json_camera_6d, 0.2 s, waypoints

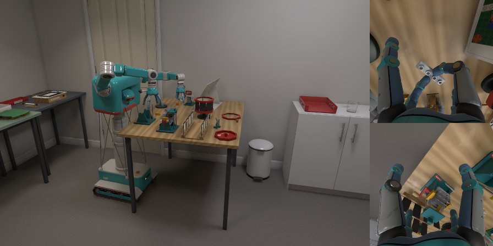R -228 -132 1792, 0 94 34, 32 -32 89, 126, tips 0 -73 123, 72 0 123, 0 72 123, -72 0 123. L -41 -220 2391, 0 94 34, 92 -14 36, 11, tips 0 12 111, 80 0 120, 0 -12 111, -79 0 120. Base. Camera 714, 0 -94 -34
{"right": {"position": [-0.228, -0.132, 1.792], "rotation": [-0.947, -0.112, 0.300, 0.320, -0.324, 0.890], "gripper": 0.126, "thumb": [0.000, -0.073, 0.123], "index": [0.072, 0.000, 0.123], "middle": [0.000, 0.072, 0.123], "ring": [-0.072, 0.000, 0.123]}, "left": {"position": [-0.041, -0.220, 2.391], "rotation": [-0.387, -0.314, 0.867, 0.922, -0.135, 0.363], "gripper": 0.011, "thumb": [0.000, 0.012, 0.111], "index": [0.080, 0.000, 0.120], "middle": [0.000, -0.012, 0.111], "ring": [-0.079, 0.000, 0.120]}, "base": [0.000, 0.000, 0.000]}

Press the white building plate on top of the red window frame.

{"right": {"position": [-0.228, -0.132, 1.792], "rotation": [-0.947, -0.112, 0.300, 0.320, -0.324, 0.890], "gripper": 0.126, "thumb": [0.000, -0.073, 0.123], "index": [0.072, 0.000, 0.123], "middle": [0.000, 0.072, 0.123], "ring": [-0.072, 0.000, 0.123]}, "left": {"position": [-0.021, -0.265, 2.420], "rotation": [-0.548, -0.286, 0.786, 0.836, -0.193, 0.513], "gripper": 0.000, "thumb": [0.000, 0.008, 0.109], "index": [0.076, 0.000, 0.122], "middle": [0.000, -0.007, 0.108], "ring": [-0.077, 0.000, 0.121]}, "base": [0.000, 0.000, 0.001]}
